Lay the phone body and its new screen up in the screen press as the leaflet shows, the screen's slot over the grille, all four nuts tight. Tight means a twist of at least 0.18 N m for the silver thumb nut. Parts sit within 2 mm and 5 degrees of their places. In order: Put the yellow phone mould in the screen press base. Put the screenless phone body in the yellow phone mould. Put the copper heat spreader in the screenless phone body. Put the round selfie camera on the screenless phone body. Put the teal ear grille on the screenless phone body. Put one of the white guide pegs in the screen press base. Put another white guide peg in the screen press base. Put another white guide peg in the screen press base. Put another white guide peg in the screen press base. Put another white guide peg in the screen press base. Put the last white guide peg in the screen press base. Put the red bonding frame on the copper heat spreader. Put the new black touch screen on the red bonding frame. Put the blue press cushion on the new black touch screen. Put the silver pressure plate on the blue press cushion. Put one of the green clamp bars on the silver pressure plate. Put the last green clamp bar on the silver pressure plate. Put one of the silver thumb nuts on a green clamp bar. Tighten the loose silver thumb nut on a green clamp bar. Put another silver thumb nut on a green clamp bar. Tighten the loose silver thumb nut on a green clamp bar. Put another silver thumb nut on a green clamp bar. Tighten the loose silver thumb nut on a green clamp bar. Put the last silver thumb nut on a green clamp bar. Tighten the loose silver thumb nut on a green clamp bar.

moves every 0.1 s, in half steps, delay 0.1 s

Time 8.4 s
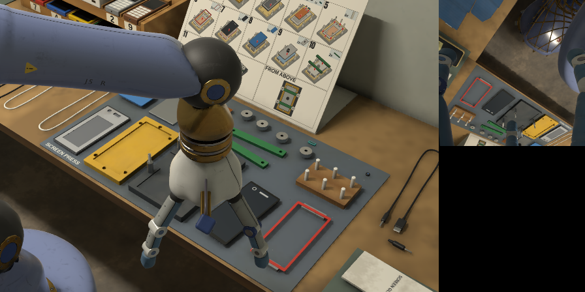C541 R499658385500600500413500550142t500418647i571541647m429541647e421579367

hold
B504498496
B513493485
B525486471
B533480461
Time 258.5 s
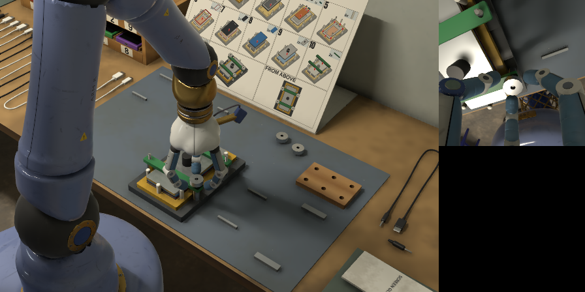C541 R495702458501600500498500400035t500475646i523512647m479513646e462580413

R500500500500408500500m499500500
R500500500500386500500
R500500500500382500500
R501500499500382500500
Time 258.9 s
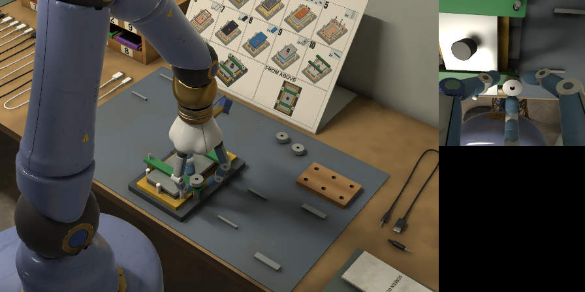C541 R495702458501600500550500414036t500474647i522513647m478513646e463580412

R500500500499380501500
R500502500499380501500
R501502501500380500500
R501500501500382500500
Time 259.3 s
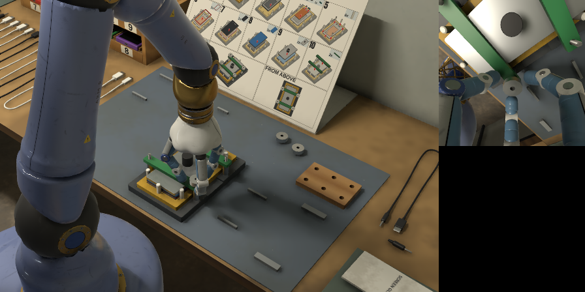C541 R495702458500600499598500482036t500474647i522513647m478513646e465580411

R500500500500382500500
R500500500500382500500
R500500500500380500500e513502491
R500500500500380500500
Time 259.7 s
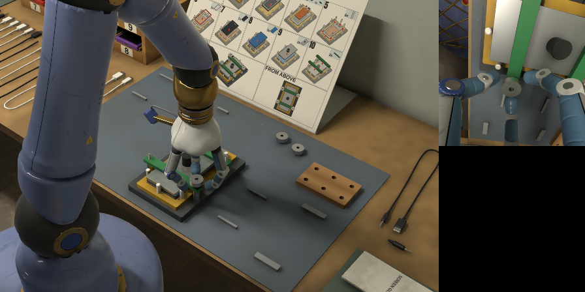C541 R495703458500600500578500563036t500474647i522513647m478513646e466580411

R501500499500382500500
R500498500500382500500
R500498500499380501500
R500500500500380500500
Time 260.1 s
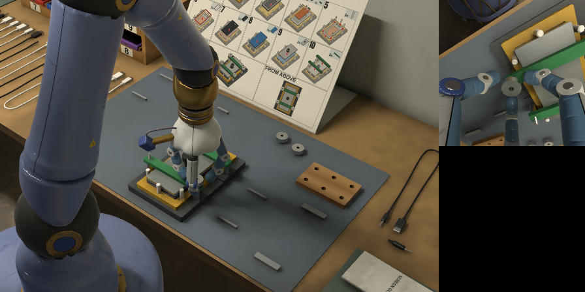C541 R495703458500600500502500600036t500474647i522513647m478513646e468580409

R500500500500380500500
R497500500500382500500
R500500500500382500500e519504488
R500500500500382500500
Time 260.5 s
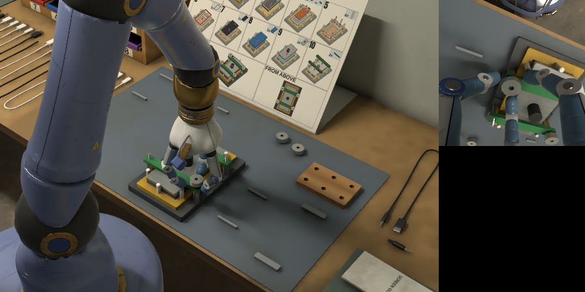C541 R495702458500600500433500574036t500474647i522513647m478513646e471581407

R500498500500382500500
R500500500500380500500
R500500500500380500500
R500500500500382500500e535510479
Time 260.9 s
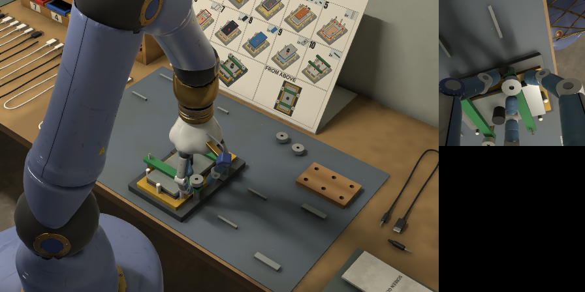C541 R495702458500600500400500497036t500474647i522513647m477513646e475582404

R499498499500390500500
R500500500500430500500
R500500500500472500500
hold
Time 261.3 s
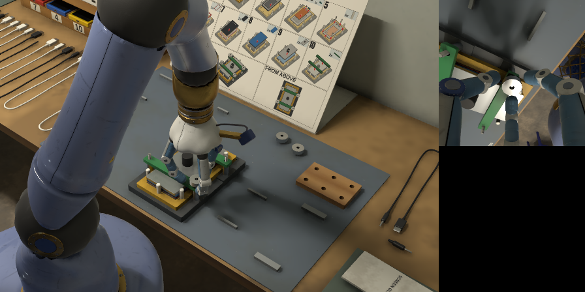C541 R495703458500600499435499424036t500474647i522513647m477513646e482584401

hold
Rt500503500i497498500m502499500
Rt500508500i493496500m507496500
Rt500512500i489494500m510494500
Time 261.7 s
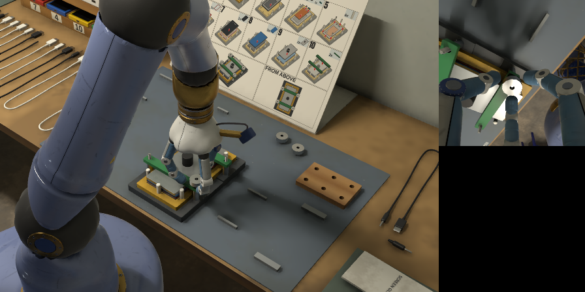C541 R495703458500600499437499422033t500476647i521512647m478512646e482584400

Rt500501499i498499499m502499499
Rt500504497i494496496m504498497
Rt500508495i489493493m508496494
R500500500500508500500t500510495i487492493m511494494
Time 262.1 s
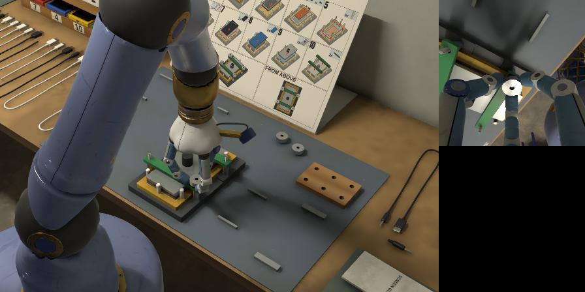C541 R495703458500600499437499422022t500481646i517510646m484509645e482584400

R499498501500548500500i488493494
R499498501501592499500t500506498i492496496m505497498
R500498500501614499500i491497496m505496498
R500498500500620500500t500507497i489496495m506495497
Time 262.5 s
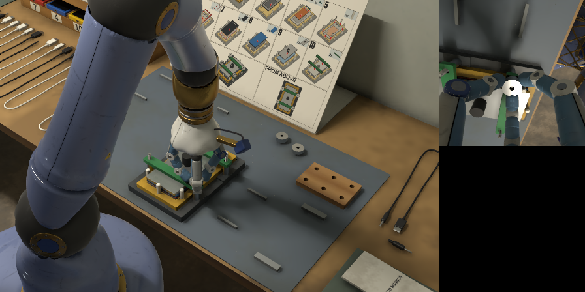C541 R495703458500600499415500447020t500482645i517508646m485509645e479583402

R500498500500620500500t500509496i488495494m508494495
R499498501500618500500i487495494m509494495
R499498501500618500500
R500498500500620500500
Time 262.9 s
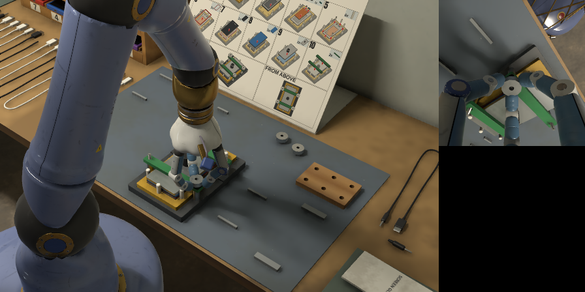C541 R495703458500600500408500540020t500481646i516508646m485508645e472581406

R500498500500620500500m509494495
R500498500500620500500
R500498500500620500500
R499498501500618500500
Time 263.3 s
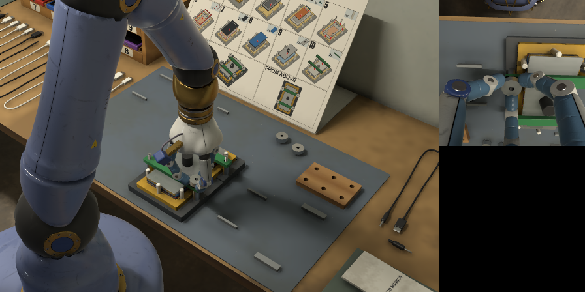C541 R495703458500600500462501592020t500482646i516509646m485508645e469581408

R500498500500618500500
R500498500500618500500
R500498500500618500500
R500498500500620500500
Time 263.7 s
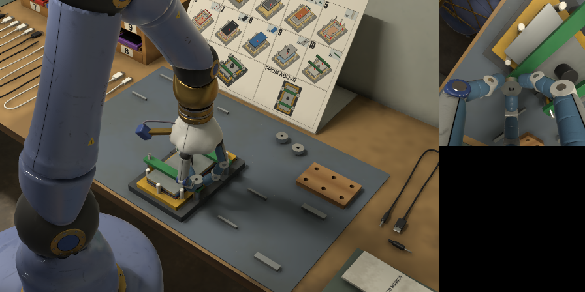C541 R495703458500600499554501584020t500482646i515509646m484508645e467580410

R500498500501620499500
R499498499501620499500
R499498499500618500500
R500498500500618500500
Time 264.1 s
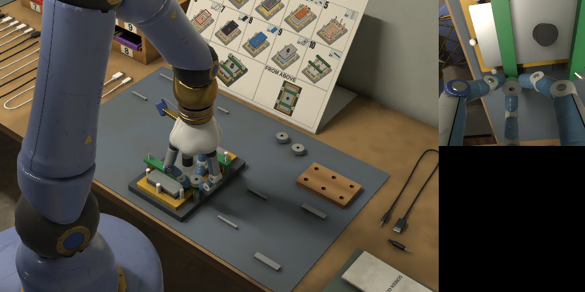C541 R495703458500600500599500513020t500482645i515509646m484509645e465580411

R500498500500620500500i489495494m510492494
R499498499500620500500
R499498499500620500500
R499498499501620499500
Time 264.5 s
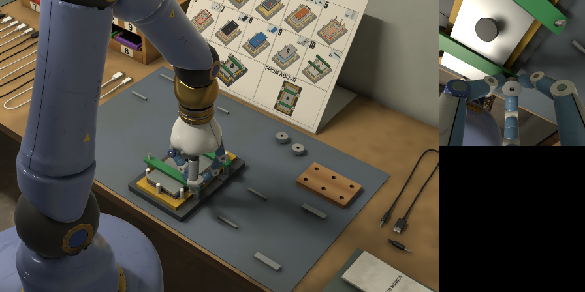C541 R495703458500600499581500442020t500482645i515509646m484509645e464580412

R497498500500618500500e499500499
R497498500500610500500
R500498500500570500500
R497498500499528499500
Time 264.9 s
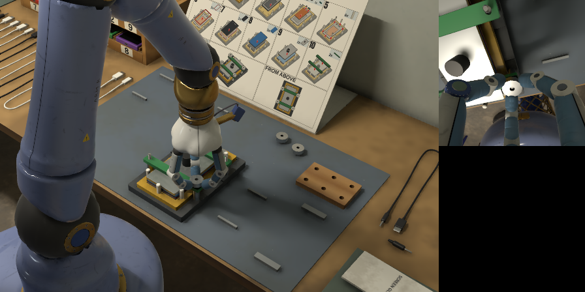C541 R495703458500600500503500400020t500482645i516509646m485509645e463580413

hold
R500498500500498500500
hold
hold
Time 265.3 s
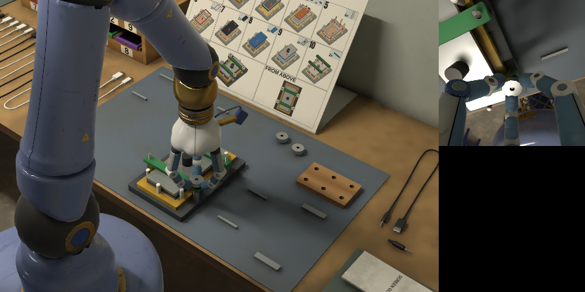C541 R495703458500600500498500400020t500482645i516509646m484509645e463580413

Rt500504498i492497497m506495497
hold
R497498500t500502499i496498499m503497499
Rt500501500i499500500m501500500
Rt500499500i500500499m499500500
Ri501501499m499501499
Rt500498499i501501499m498501499
Rt500497500i501501500m497501500
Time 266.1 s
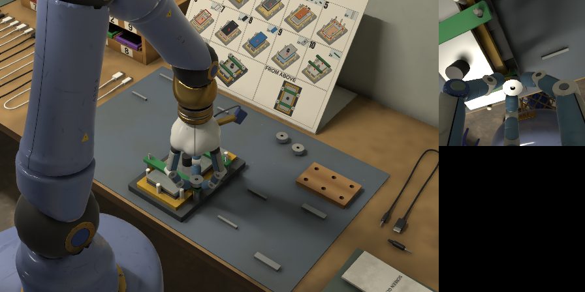C541 R495703458500600500498500400024t500480646i518511646m483510645e463580413

Ri502501500
Rm499500500
R500498500500474500500t500498500m499501500
R500498500500428500500t500498500i502501500m498502501
R501500499500396500500t500498501m497502502
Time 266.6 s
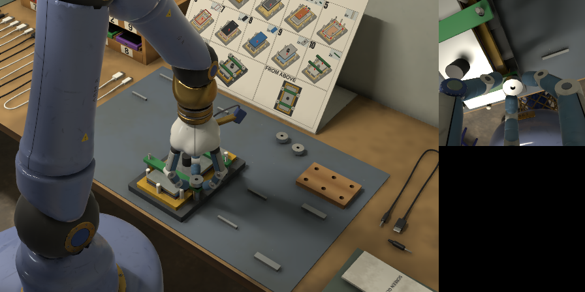C541 R495703458500600500505500400029t500477646i520512646m481510645e463580412

R500500500500384500500t500498501
R500500500500380500500
R500500500500380500500
R500500500500382500500i501500501
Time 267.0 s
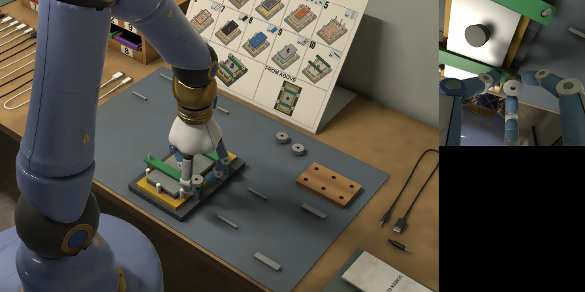C541 R495702458501600500575499434034t500475647i522513646m478512647e464580412

R500500500500382500500m499501500
R500500500499380501500
R500500500499382501500
R501500501500382500500
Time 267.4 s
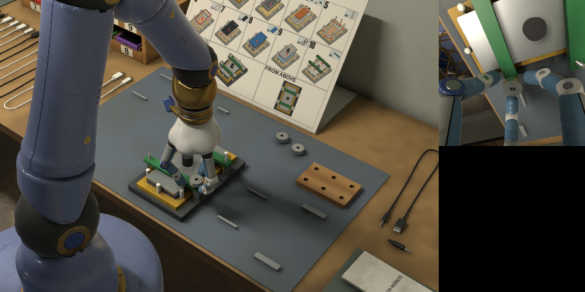C541 R495703458500600500599500515036t500475647i523513647m478513647e465580411

R500500500500380500500e513500491
R500500500500380500500
R501498499500380500500
R500498500500380500500
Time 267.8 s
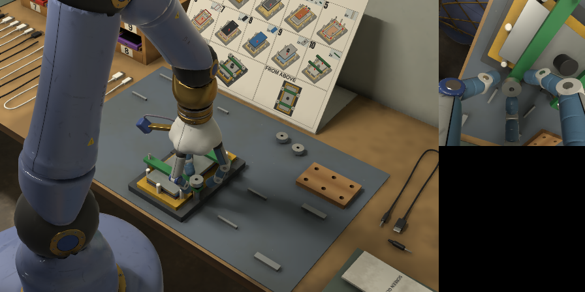C541 R495703458500600500562500578036t500475647i523513647m477513647e467580410

R500500500500382500500
R500500500500382500500
R500500500500382500500
R500500500500380500500
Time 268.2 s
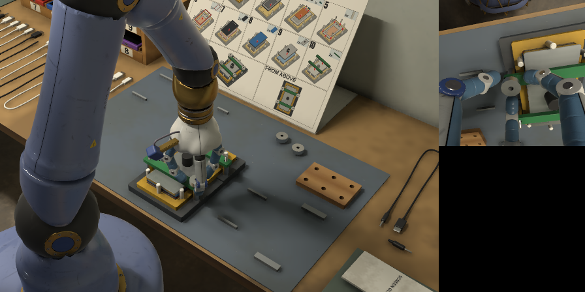C541 R495703458500600500470500595036t500475647i523513647m477513647e469580408

R500500500500382500500
R500498500499382499500e520504487
R500498500499382499500
R500500500500380500500
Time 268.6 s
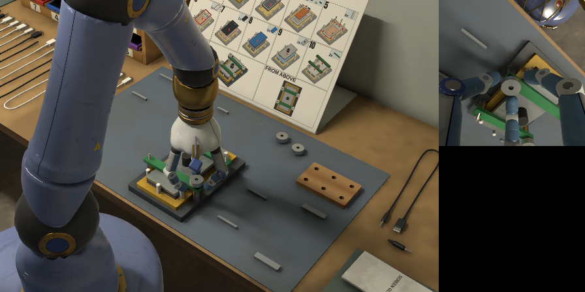C541 R495703458500600500413500549036t500475647i523513647m477513647e472581406

R500500500500380500500
R500500500500382500500
R500500500500382500500
R500500500500408500500
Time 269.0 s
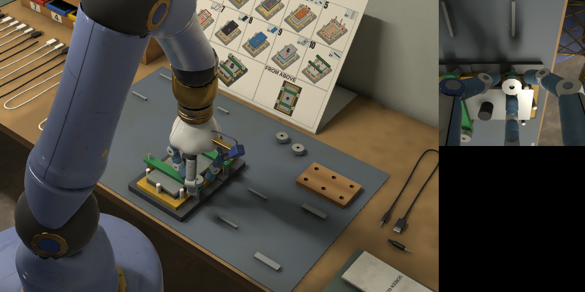C541 R495702458501600500406500465036t500475647i523513647m477513647e477582403

R500500500500452500500
hold
hold
Rt500503500i497499500m502498500
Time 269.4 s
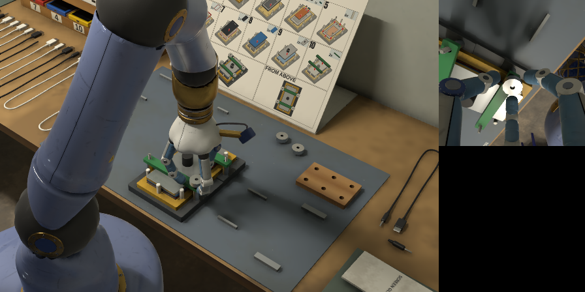C541 R495703458500600500438500422036t500475647i523513647m477513647e481584401

Rt500509500i492496500m507496500
Rt500512500i489494500m510494500
Rt500502499i497498499m503499499
Rt500504497i493496496m505497497
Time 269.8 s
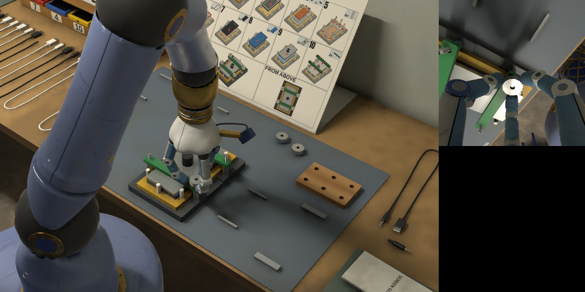C541 R495703458501600500437500422023t500481647i517510648m483510647e481584401

R499500499t500508495i488493492m509495494
R500498500500508500500t500511495i486492492m511494494
R500498500500548500500i487493493m509495495
R500498500500592500500t500508497i490494495m507496497
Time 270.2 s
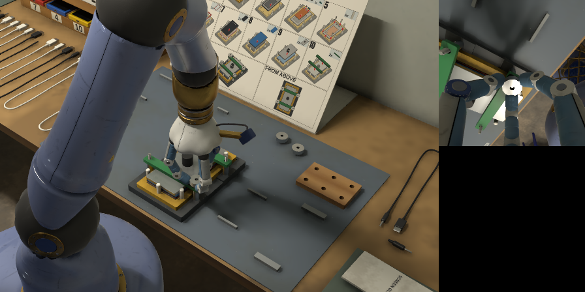C541 R495703458500600500435500424020t500482646i516509646m485508645e481584401

R499498499500614500500t500507497i491495495m506497497
R499498499500620500500t500508497i490494495m507496497
R499498499500620500500t500510496i488494494m508495496
R497498500500618500500t500510495m509495495
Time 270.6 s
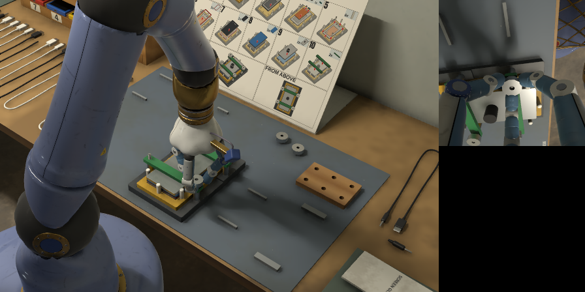C541 R495703458500600500401500488020t500481646i516509646m485508645e475582405

R499498499500618500500i488494494
R500498500500618500500
R499498501500620500500i489493494
R499498501500620500500
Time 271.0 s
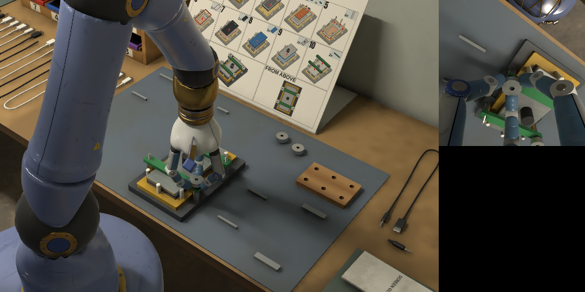C541 R495703458501600500426501567020t500482646i516509646m485508645e470581408

R497498500500618500500
R497498500500618500500
R499498501500618500500
R500498500501620501500i489495494m509492495
